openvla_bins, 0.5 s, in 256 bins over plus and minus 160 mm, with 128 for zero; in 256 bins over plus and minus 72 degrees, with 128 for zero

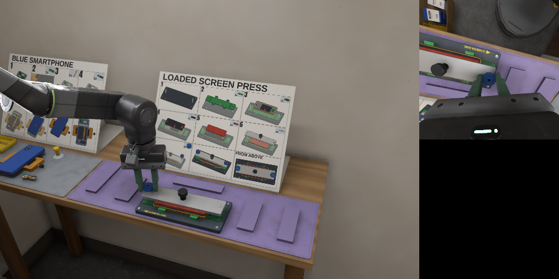R -166 127 993, 3 85 52, -100 1 3, 29. Base. Camera 677, -3 -85 -52

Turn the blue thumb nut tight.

128 128 128 128 133 131 101 128 128 128
